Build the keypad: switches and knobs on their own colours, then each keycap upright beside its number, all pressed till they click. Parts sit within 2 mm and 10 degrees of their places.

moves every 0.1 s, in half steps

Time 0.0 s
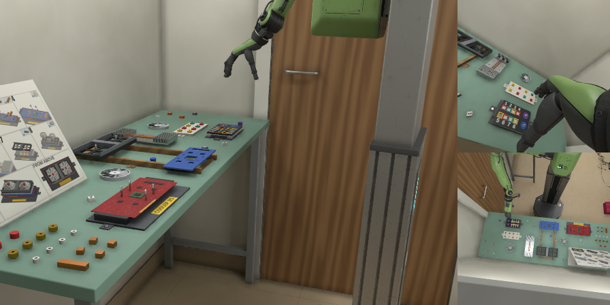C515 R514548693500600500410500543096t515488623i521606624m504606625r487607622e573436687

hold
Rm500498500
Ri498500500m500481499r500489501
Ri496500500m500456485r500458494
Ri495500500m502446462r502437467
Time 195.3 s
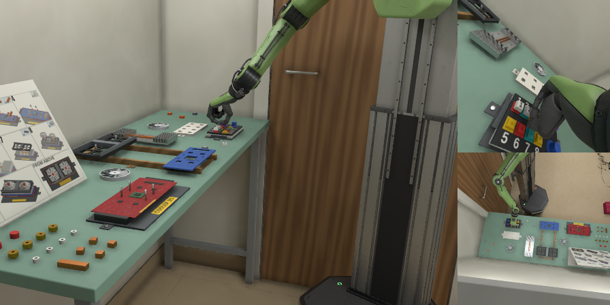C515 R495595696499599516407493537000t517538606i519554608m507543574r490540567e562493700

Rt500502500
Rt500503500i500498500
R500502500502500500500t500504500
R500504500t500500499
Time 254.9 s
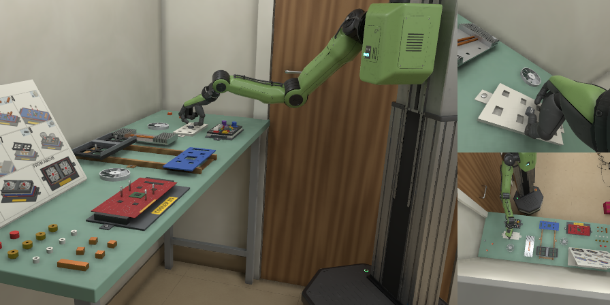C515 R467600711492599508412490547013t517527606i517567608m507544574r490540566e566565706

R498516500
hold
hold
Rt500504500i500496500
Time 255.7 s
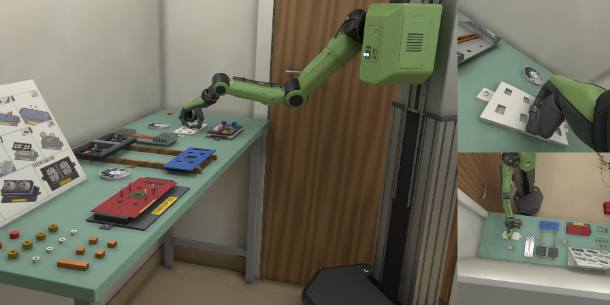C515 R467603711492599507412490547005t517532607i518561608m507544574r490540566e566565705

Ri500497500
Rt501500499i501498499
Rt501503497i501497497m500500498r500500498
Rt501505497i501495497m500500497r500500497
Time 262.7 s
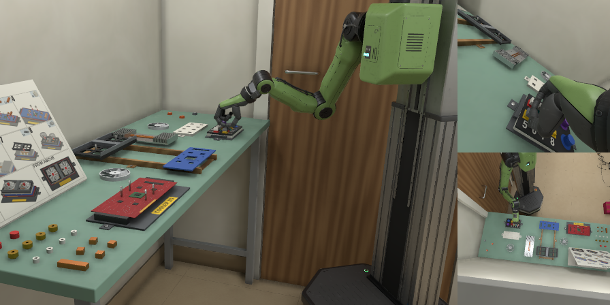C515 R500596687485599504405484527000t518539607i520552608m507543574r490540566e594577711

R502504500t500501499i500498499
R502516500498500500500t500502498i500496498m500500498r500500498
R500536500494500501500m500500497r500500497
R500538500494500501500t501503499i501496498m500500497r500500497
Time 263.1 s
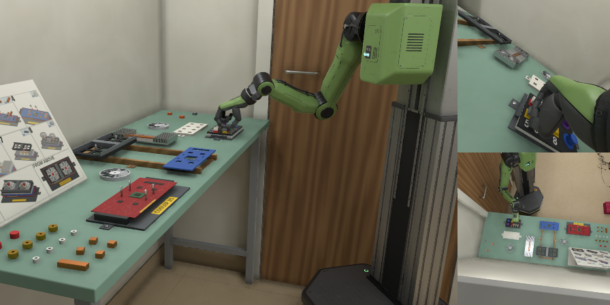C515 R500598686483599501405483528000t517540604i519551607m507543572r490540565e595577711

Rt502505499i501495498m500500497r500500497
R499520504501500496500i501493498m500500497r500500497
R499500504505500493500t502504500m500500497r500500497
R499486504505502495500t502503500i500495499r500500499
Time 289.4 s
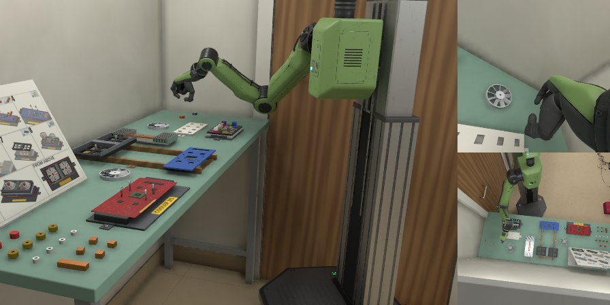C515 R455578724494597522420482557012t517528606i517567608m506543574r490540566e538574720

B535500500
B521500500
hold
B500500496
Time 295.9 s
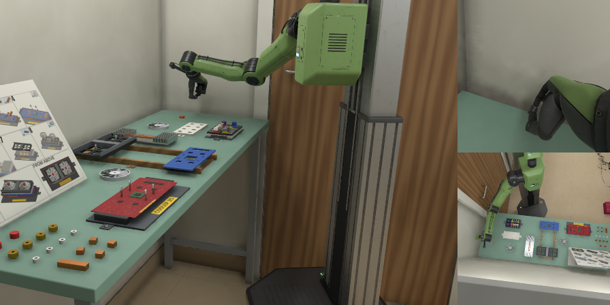C515 R466586786492598516546490588006t518532607i518560608m506545563r490543556e530549734

R500458500e500458500
R500458500e500458500
R502460500e500460500
R502460498e500460500
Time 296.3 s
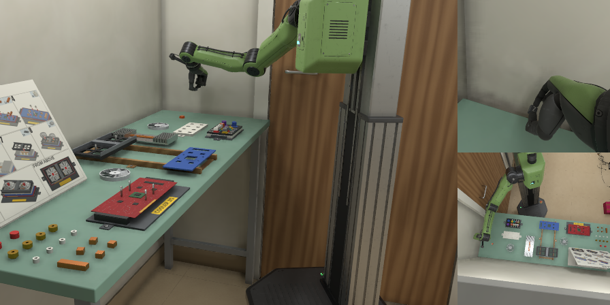C515 R467577786493598516546489588006t518532607i518560608m506545563r490543556e530540734

R500458498e500458500
R500458500e500458500
R500458500e500458500
R500458500e500458500
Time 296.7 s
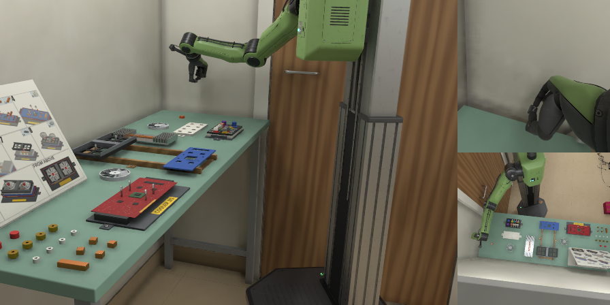C515 R466567786492598516546490588006t518532607i518560608m506545563r490543556e530531734

R500460500e500460500
R502470500e502464498
R502484500e502476498
hold
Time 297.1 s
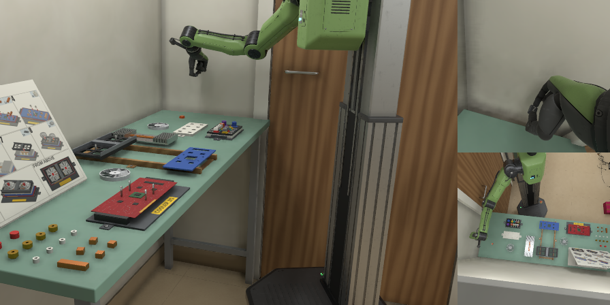C515 R467562786492598516546490588006t518532607i518560608m506545563r490543556e530523734

hold
R498498500
hold
hold
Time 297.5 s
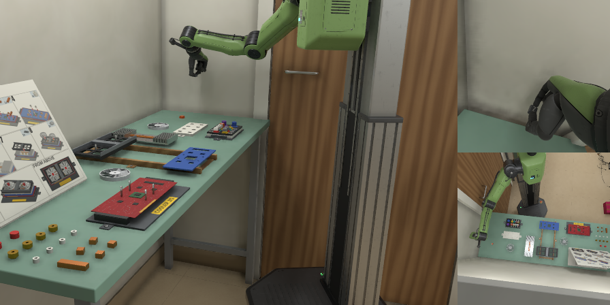C515 R466562786492598515546490588006t518532607i518560608m506545563r490543556e530523734

R500514488500496498500
R497532474497490496500t499506497
R495552458497482496500
R492562446495476497500
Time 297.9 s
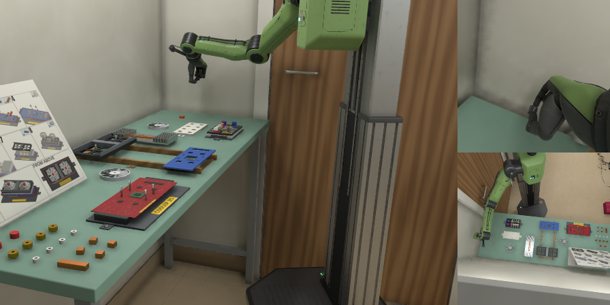C515 R466571779493599513537490593006t517532607i518560608m506545563r490543556e532527732

R496560456496480499500
R497548472496486501500
R498528486
hold
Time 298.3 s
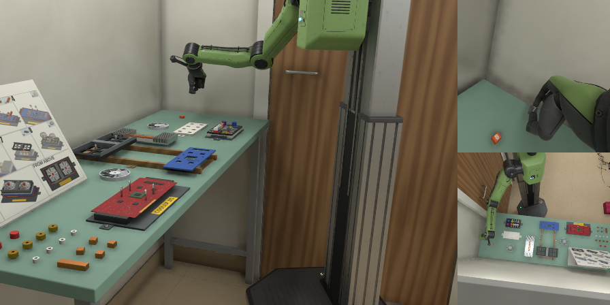C515 R465579774492599510529492596005t517532607i518560608m506545563r490543556e535532729

hold
hold
hold
B500500498
B500500489
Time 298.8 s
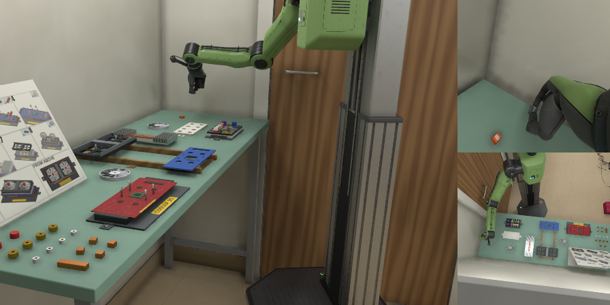C515 R466579774492599510529492595005t517532607i518560608m506545563r490543556e535532729

B500500476
B500500468
R502500502 B500500473
hold
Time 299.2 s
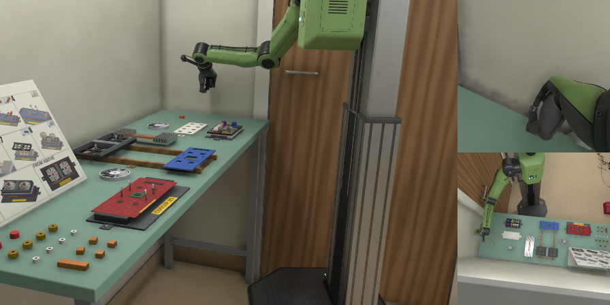C515 R478579784493599511537493593005t517532607i518560608m506545563r490543556e543532733

hold
R497498496
hold
hold
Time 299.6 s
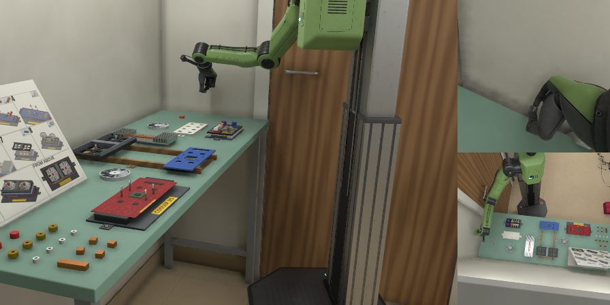C515 R477579783493599511536492593005t517532607i518560608m506545563r490543556e543532733

hold
R493508475497492496500
R486518446493480495500
R481528416491466494500
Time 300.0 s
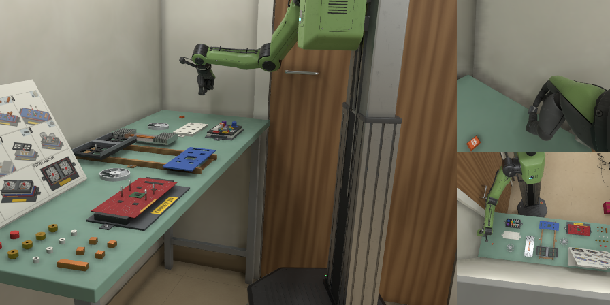C515 R475582775495600507526495596005t517532607i518560608m506545563r490543556e544534731

R479532394491454494500
R483528383491446497500
R489522382494440501500
R498514387497438505500
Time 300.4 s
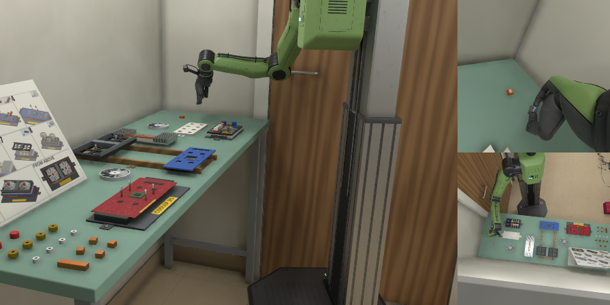C515 R472587750495600500484499599005t517532607i518560608m506545563r490543556e552542725

R505510391499438506500
R514504396501438508500
R524502396502438510500
R533500401504438511500
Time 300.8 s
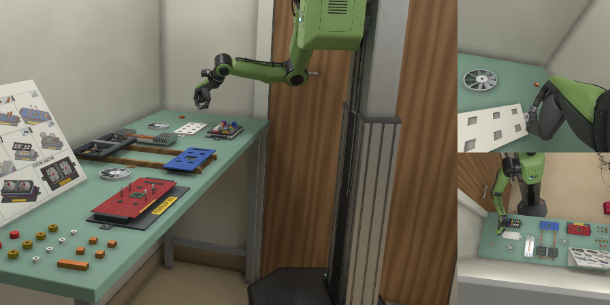C515 R475588731490599498446496584005t517532607i518560608m506545563r490543556e568547723

R544502405504438511500
R556506405502438512500
R567512409502440512500
R580524414500442510500
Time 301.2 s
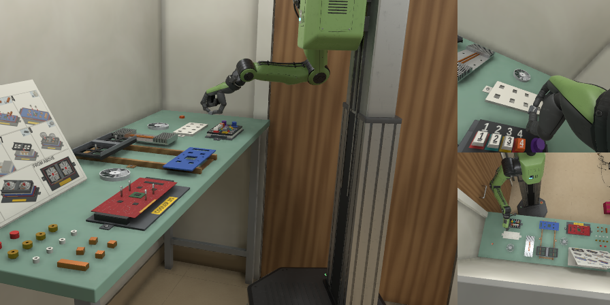C515 R487588711483598495415488551005t517532607i518560608m506545563r490543556e588545723

R588534425499448508500
R578534445499460506500
R559528467499474504500
R534518486
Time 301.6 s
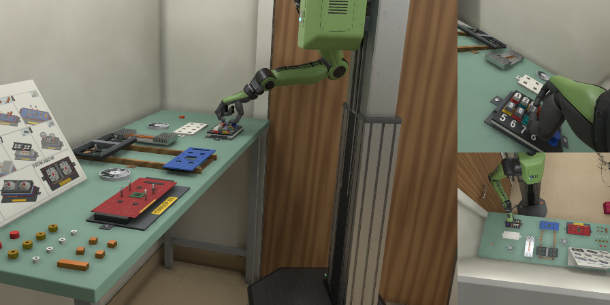C515 R503595698480598490404483522005t517532607i518560608m506545563r490543556e604539722

R513508496498496500500
hold
hold
hold
hold
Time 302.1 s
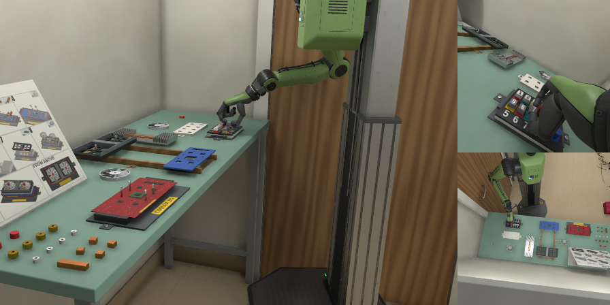C515 R504595698480597489404483521005t517532607i518560608m506545563r490543556e606538722

R500506502496506499500
R501512504492508499500
R500512502494506501500
R500508500
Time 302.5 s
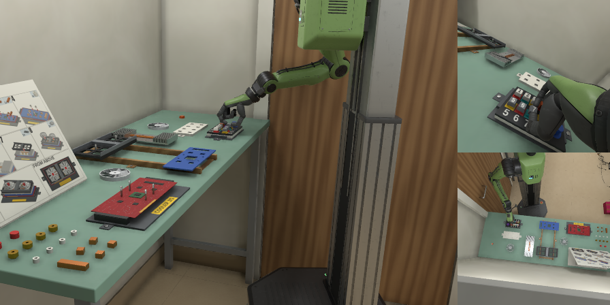C515 R504597698480597486405484526005t517532607i518560608m506545563r490543556e606538721

R498504500
R498504500
R500504500
R500504500
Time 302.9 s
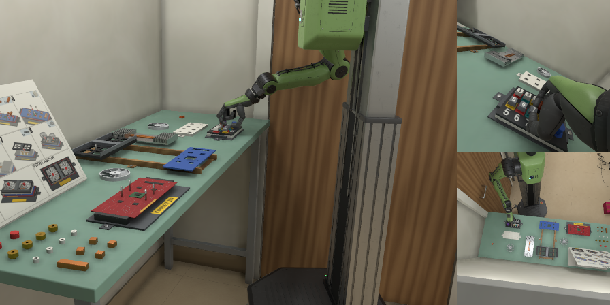C515 R504598698480597486405484526006t517532607i518560608m506545563r490543556e606539720

hold
hold
hold
R500500500t500505497i501494497
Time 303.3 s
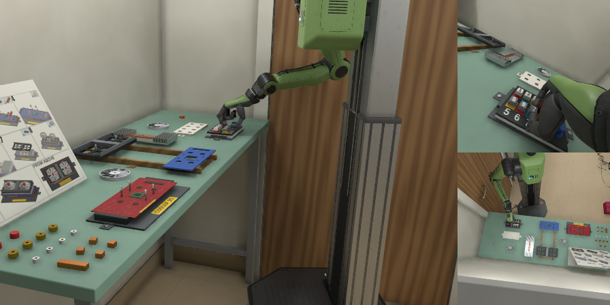C515 R504598698480597486405484526006t517532607i518560608m506545563r490543556e606539720

Rt500502499i500498499
Rt500499500i500501500
Rt500497500i500502500
Rt500496501i500504500
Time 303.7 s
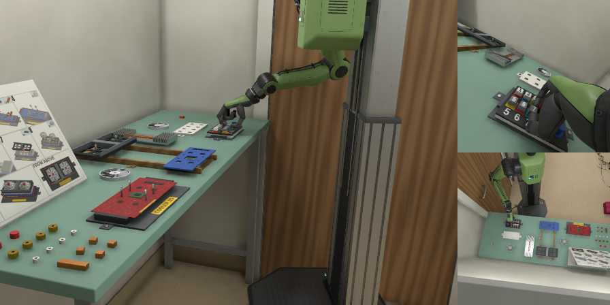C515 R504598698480597486405484526007t517531607i518561608m506545563r490543556e606539720

Rt500498500i499504500m500499502r500499502
Rm500498506r500498506
Rm500498507r500497507
Rm500499507r500498506
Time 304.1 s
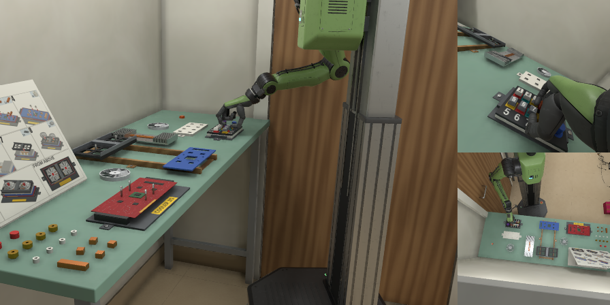C515 R504598698480597486405484526010t517529607i517565608m506543568r490541561e606539720

Rm500500505r500499504
Rm500501504r500500503
hold
hold
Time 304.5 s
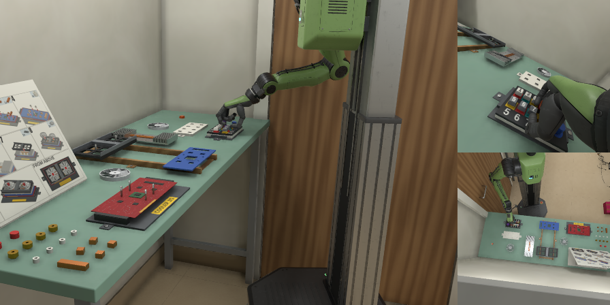C515 R504598698480597486405484526010t517529607i517565608m507543574r490540565e606539720

R500492500
R500486500t501505500i501495500
R500486500i501494500
R500492500500500500500t500504500
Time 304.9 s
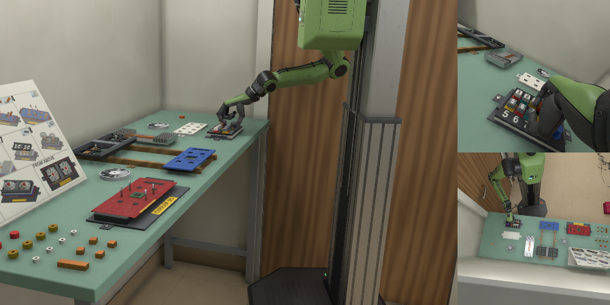C515 R504596698480597486405484526005t518532607i518561608m507544574r490540566e606538722

R501496496502500500500
R501498492504498497500t500501500
Rt500498499i500499499
Rt500501498i500496498m500500499r500500499
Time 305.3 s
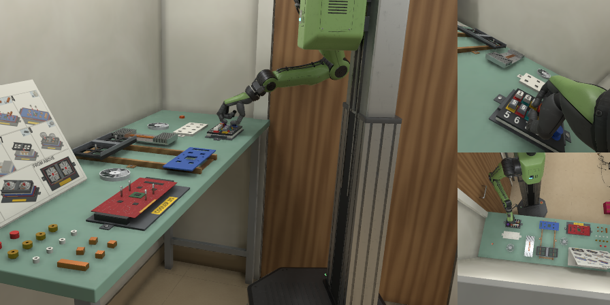C515 R504596697481597487405484525003t518534607i518559608m507544574r490540566e606539721

R500500500500500500500t500500499i500499499m499500500r500500501
Rt500503499i500498499m500500499r500500499
Rt500504501i500496501m500500501r500500501
hold
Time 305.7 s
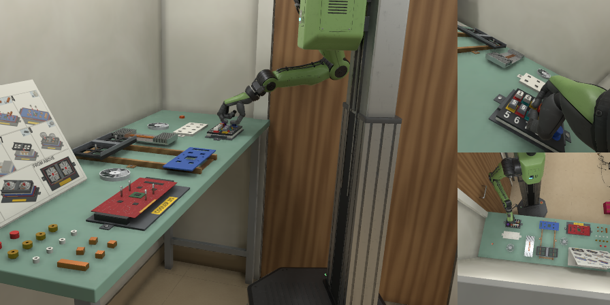C515 R504596697481597487404484525000t518536605i519556607m506544573r490540566e606539721

Rt500503501i501496501
Rt500502501i501497500
Rt500503500
R500502500t500504500
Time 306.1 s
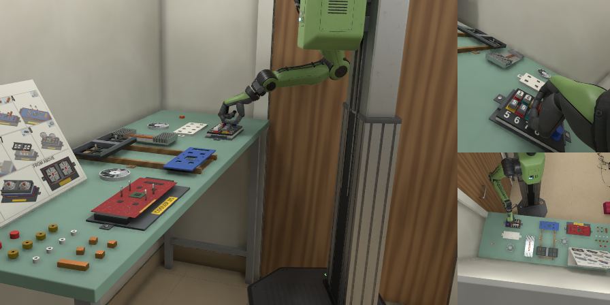C515 R504596697481597487404484525000t518539607i520552608m506544574r490540566e606539721

R500504500t500501499i500498499
R500516498t500502498i500496498m500500498r500500498
R499534496m500500497r500500497
R500536498t500503499m500500497r500500497
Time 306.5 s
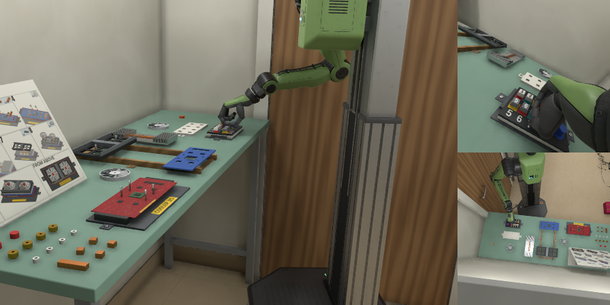C515 R504598697479597487405483525000t516541603i519552607m506544572r490540564e606540718

R500532502502500498500t502505500i501494498m500500497r500500497
R501520504i501493498m500500497r500500497
R501500506m500500497r500500497
R499486506t502503500i501495498r500500499
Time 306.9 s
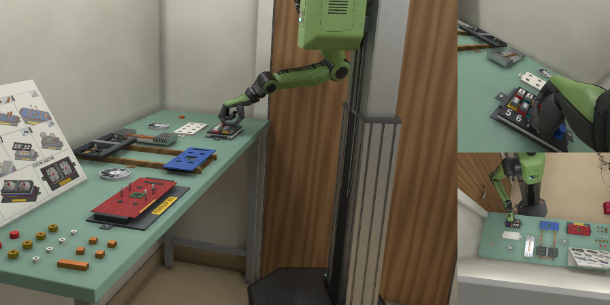C515 R504597697481597488404485525000t517541605i519551607m507544568r490540560e606540719

R498480502t501496501i500503500m500500502r500500502
R500470502t500489502i498512500m500501503r500500505
R499458508504498499500t500487502i498515500m500501504r500500505
R498456511506496499500m500500502
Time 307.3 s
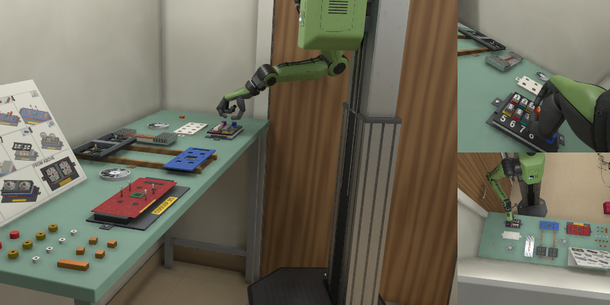C515 R504591698481598489404484524006t517532607i518562607m507545571r490540565e604536725

R499462508506496499500t500496500m500500502
R501474504m500499502
hold
R500496498
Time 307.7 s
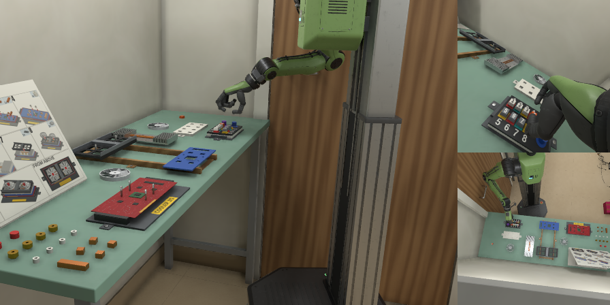C515 R504585700482598491404484522012t517528607i517567607m507544574r490540566e602531731

hold
hold
R482504515504504501500t500498499i500501500
R463508531506508501500
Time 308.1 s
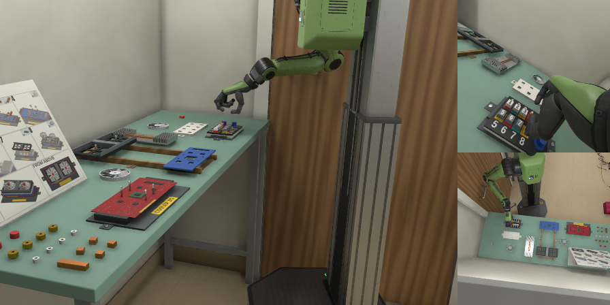C515 R501586702481598493404483524013t517527606i517567607m507544574r490540566e601532731

R440510549509512503500t500499500
R420508565513516504500
R410504575513518504500
R409500579513520504500
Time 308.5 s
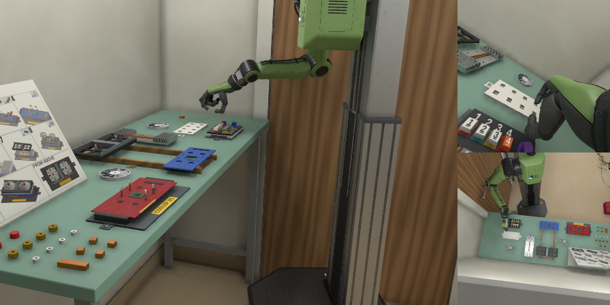C515 R484587717478598504408478534014t517526606i517568607m507544574r490540566e590538730

R412500585513522502500
R417502590510524500500
R422510597508526499500
R431518602505528495500
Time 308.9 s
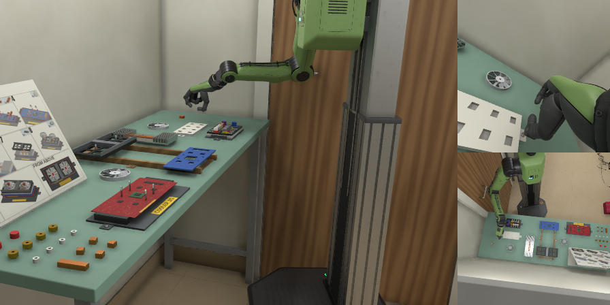C515 R467590737481597514416477548014t517526606i517568607m507544574r490540566e573543727

R440528606503530491500
R450536608498532490500
R461538602496532491500
R472536592494530489500
